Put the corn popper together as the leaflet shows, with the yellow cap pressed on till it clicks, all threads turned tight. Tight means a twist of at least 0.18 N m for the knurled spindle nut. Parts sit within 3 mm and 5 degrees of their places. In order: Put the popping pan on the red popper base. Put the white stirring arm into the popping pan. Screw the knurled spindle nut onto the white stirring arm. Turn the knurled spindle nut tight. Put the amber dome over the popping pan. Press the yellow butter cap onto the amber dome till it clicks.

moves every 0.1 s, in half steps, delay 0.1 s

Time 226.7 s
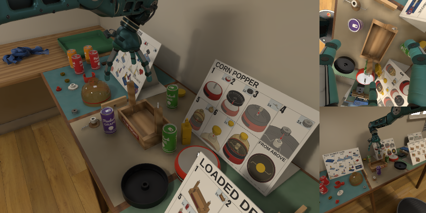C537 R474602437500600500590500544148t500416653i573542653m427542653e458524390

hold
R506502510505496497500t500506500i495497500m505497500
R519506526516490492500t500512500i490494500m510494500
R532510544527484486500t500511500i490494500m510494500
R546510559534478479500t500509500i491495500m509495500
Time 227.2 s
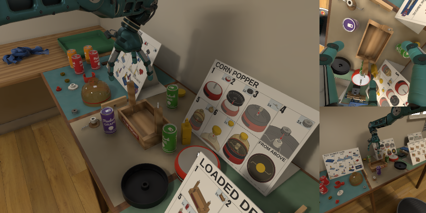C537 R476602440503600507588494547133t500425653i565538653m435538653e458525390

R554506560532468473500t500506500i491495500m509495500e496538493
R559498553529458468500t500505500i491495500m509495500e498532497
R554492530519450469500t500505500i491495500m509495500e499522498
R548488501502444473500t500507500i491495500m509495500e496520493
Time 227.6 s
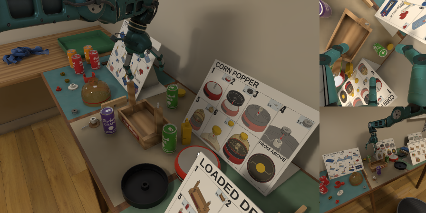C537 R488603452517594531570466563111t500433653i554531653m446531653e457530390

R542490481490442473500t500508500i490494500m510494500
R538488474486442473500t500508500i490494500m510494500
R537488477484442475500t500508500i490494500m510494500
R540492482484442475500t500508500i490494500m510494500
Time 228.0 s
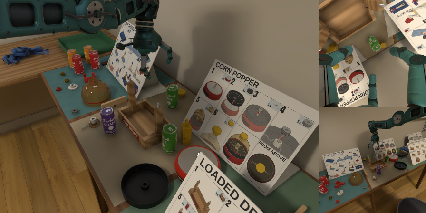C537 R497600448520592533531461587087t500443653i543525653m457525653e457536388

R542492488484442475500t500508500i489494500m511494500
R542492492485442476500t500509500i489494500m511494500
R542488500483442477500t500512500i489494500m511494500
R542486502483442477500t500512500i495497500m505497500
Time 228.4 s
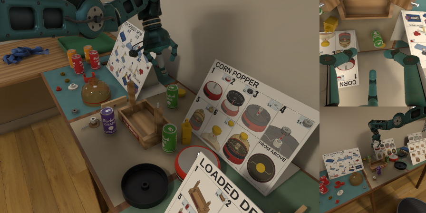C537 R505599446522592532487470594061t500454653i530517653m470517653e456539387

R538486504483440477500t500513499i496498499m504498499
R533490500482440478500t500503499i497498499m503498499
R524494478482454486500t500508497i486492495m514492495
R508504441482472494500t500503500i499500500m501500500
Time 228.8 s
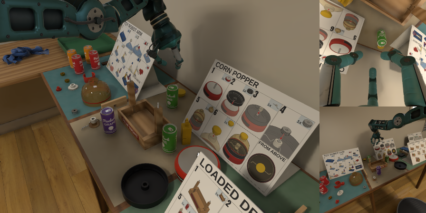C537 R513596446522593530445487583044t500465652i524514652m476514652e456539387

R497514412483486503500
R491524395484494508500t500502501
R488532387482498509500t500504499i495497498m505497498
R486544384483500511500t500513495i482490491m518490491
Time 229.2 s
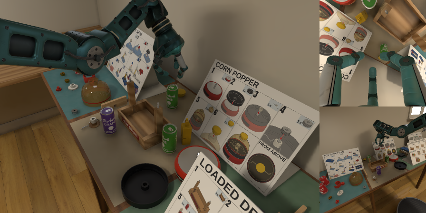C537 R512599428518596521438495578039t500470652i524514652m476514652e455557378

R487552385485502510500t500500501i499500500m501500500
R485564389489502509500t500497502i508505503m492505503
R482570396491504508500
R475576400491508508500
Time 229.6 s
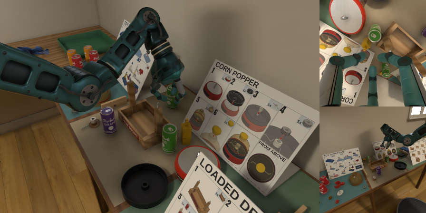C537 R509610404512599512438498579034t500473652i521512651m479512651e453573365

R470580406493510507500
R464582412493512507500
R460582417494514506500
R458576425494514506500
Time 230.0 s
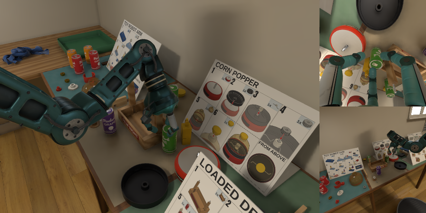C537 R502627385508600506445499583040t500472652i524514652m476514652e446586351

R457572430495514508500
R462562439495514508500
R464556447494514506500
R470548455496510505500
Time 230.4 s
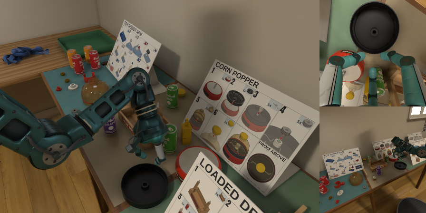C537 R494641371503600503453499588040t500472652i525514652m475514652e438593341

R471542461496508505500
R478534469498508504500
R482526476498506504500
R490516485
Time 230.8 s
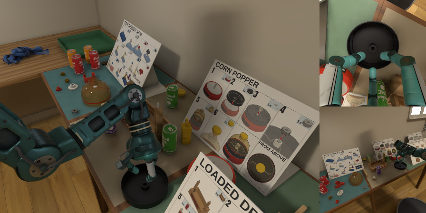C537 R488649364500600500459500591040t500472652i525514652m475514652e433595335

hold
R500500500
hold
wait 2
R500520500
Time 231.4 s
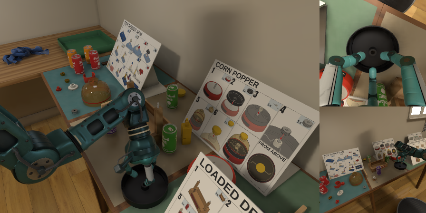C537 R487650363500600500459500591040t500472652i525514652m475514652e432596334

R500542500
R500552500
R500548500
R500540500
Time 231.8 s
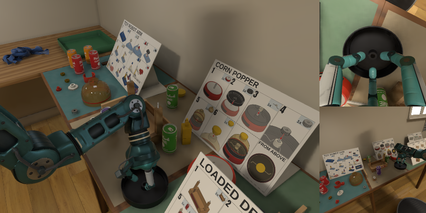C537 R487657362499600500459500591040t500472652i525514652m475514652e432596334

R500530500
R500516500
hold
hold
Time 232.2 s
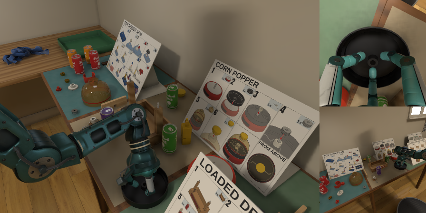C537 R487663362500600500459500591040t500472652i525514652m476514652e433596334

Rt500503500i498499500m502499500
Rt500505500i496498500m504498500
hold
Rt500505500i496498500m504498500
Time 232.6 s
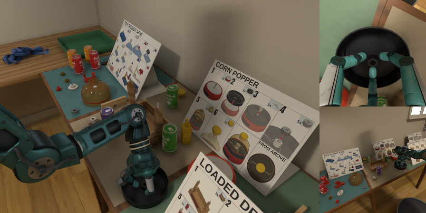C537 R487663362500600500459500591034t500475652i522513652m478513652e433596334

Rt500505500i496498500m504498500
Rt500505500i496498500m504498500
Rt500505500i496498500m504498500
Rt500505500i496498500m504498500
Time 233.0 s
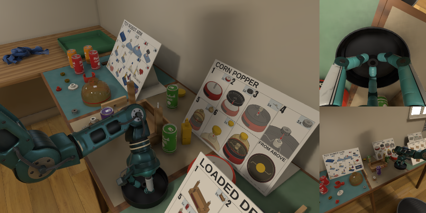C537 R487663362500600500459500591024t500481652i518510652m482510652e433596334

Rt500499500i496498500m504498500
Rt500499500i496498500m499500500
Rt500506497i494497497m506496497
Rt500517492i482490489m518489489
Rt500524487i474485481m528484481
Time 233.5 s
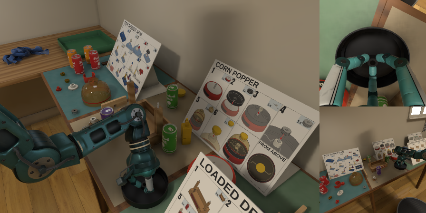C537 R487663362500600500459500591019t500483652i515508652m484509652e433596334

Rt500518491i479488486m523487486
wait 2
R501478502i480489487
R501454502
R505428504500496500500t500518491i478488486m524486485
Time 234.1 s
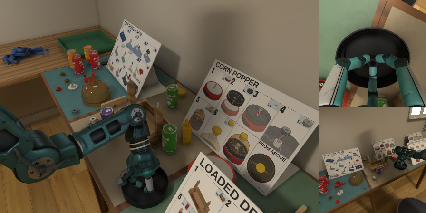C537 R487662363500600500459500591016t500485652i514508651m484509652e432596334

R509414504500490500500t500519490i477487485m526486483
R517410508500478500500t500522488i474486482m528484480
R524416511500470500500t500524486i472485479m531483477
R528434515500466500500i472485479
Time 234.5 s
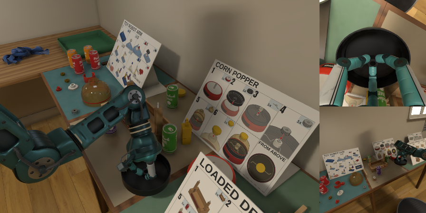C537 R489646364500600500452500588016t500485652i513508651m484509652e433596334

R529452517500466500500i472485479
R527468516498466501500i472485480m531483477
R526474515500468500500i472485480m531483477
R522476512500472500500i472486480m531483477
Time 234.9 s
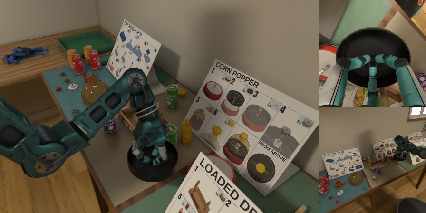C537 R495636367499600500433500574016t500485652i513508651m484509652e436594337

R518476510502476499500i472486480m531483477
R515478509502478499500i472486480m531483477
R514482508502482499500i472486480m531483477
R513484506501486497500i472486480m532483477
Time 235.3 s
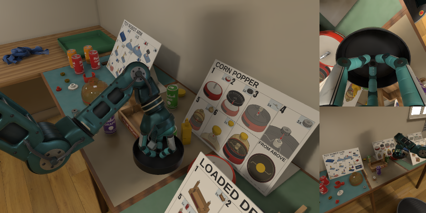C537 R499631369500600500420500560016t500485652i513508651m484509652e438593338

R509488504500488500500i472486480m532483477
R505492504i472486480m532483477
R501496502500498500500i472486480m532483477
Ri472487480m532483477
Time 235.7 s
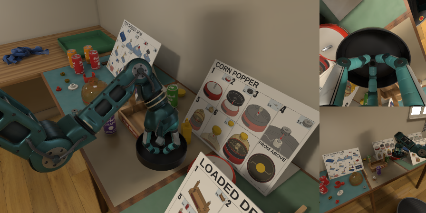C537 R501629370500600500415500553016t500485652i513508651m484509652e439593339

Ri472487480m532483477
R503498501i472487480m532483477
R522498505500496500500i472487481m532484477
R541500510500492500500i472487481m532484477
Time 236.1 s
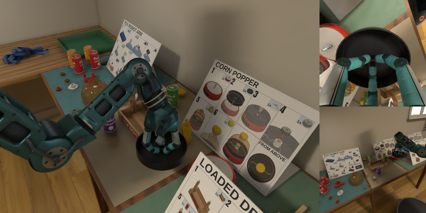C537 R501629370500600500415500553016t500485652i513508651m484509652e439593339

R558500513500488500500i472487481m532484477
R563500517500486500500i472487481m532484477
R564498516500486500500i472487481m532484477
R564498516502486499500i472488481m532484477
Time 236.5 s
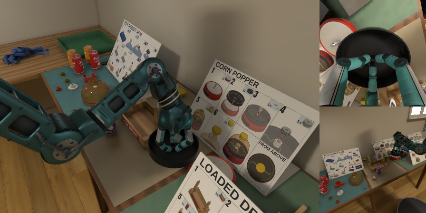C537 R512629373500600500412500547016t500485652i513508651m484509652e446589342

R565500509502488499500i472488481m532484477
R565500502502488499500i472488481m532484477
R564502489499488498500i472488481m532484477
R561502481501488497500i471488481m532484477
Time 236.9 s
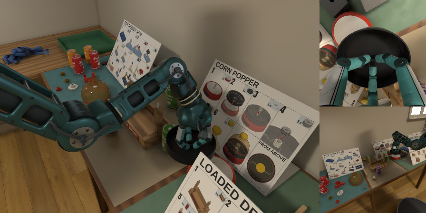C537 R525630375499600500408499539016t500485652i513508651m484509652e456583345

R557504474502490499500i471488481m532484477
R554506473502492499500i471488481m532484477
R545516477499494498500i471488481m532484477
R530528484499496498500i471489481m532484477
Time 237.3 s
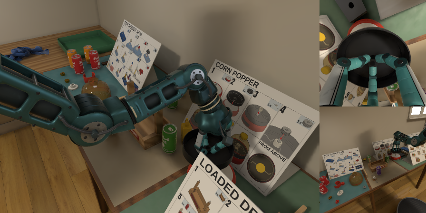C537 R537631370499600500405499532016t500485652i513508651m484509652e463579344

R515534490i471489481m533484477
R505534497502498499500i471489481m533484476
R500532500i471489481m533484476
R500532500i471489481m533484476
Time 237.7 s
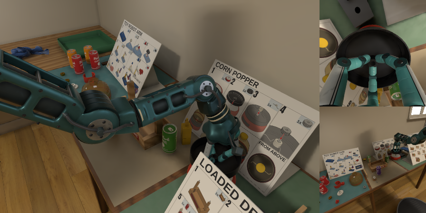C537 R542638368500600500404500529016t500485652i513508651m484509652e466577343

R500530500i471489481m533484476
R500530500i471489481m533484476
R500530500i471489481m533484476
R498530501i471489481m533484476
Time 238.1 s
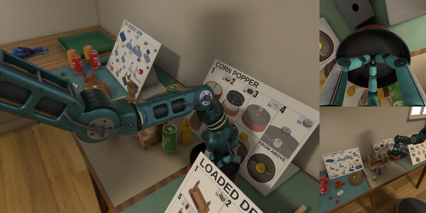C537 R542645368500600500404500529016t500485652i513508651m484509652e467576344

R498526501i471489481m533484476
R500522500i471489481m533484476
R500512500i471489481m533484475
Ri471489481m533484475
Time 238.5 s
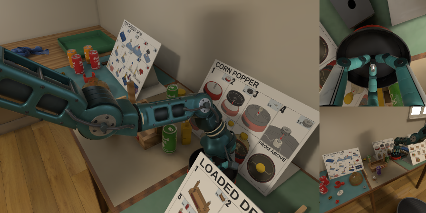C537 R542651368500600500404500529016t500485652i513508651m484509652e468574344

Ri471489481m533484476
Ri471489481m533485476
Rt500518490i478491487m526488484
Rt500506497i492497496m509496495
Rt500499500i501500500m499500500
Rt500499500
R500502500t500499500i501501500m499501500
Rt500498500i501501500m499501500
